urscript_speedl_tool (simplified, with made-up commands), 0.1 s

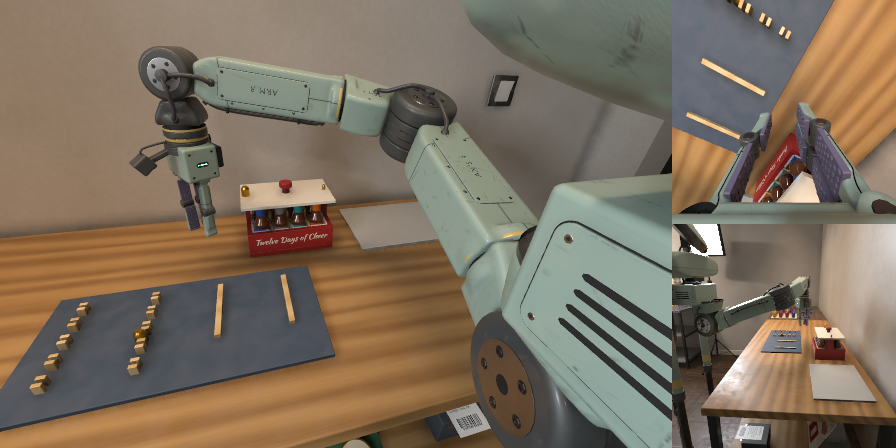R -232 284 490, 0 100 0, -70 0 71, 30. Base. Camera 418, 2 50 87, 100 -3 0

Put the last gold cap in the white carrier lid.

speedl(in_tool([0.143, -0.049, 0.074, 0.00, 0.00, -0.76]), a=5)
rq_move(192)
set_base([0.000, 0.000, 0.00])
